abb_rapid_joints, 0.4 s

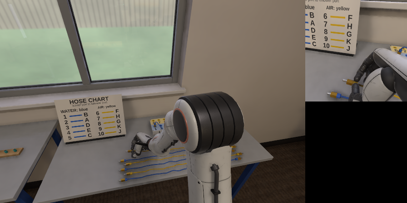R joints -4 17 134 123 28 -111, 578 168 50, 5 53 -85, 100 -10 0, 0, tips 24 51 155, 26 78 158, 9 62 97, -14 58 87, -31 57 78. Torso joints 469. Base. Camera 28 141 774, 82 -15 -56, -18 -98 0
MoveAbsJ [-4.2,17.3,134.4,122.9,27.9,-111.3], vmax, fine, tool0;
g_MoveTo 0.0;
Set_thumb [24.0,50.8,155.1];
Set_index [25.9,77.9,157.5];
Set_middle [9.4,62.2,97.3];
Set_ring [-14.4,58.0,86.5];
Set_little [-30.5,57.1,78.4];
Set_torso [468.6];
Set_base [0.0,0.0,0.0];

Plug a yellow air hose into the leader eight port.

MoveAbsJ [-4.2,17.0,134.2,121.5,27.5,-109.7], vmax, fine, tool0;
g_MoveTo 0.4;
Set_thumb [26.0,63.9,149.2];
Set_index [28.7,65.0,150.2];
Set_middle [9.4,62.2,96.0];
Set_ring [-14.3,58.6,85.7];
Set_little [-30.0,57.1,77.5];
Set_base [0.2,0.0,0.0];
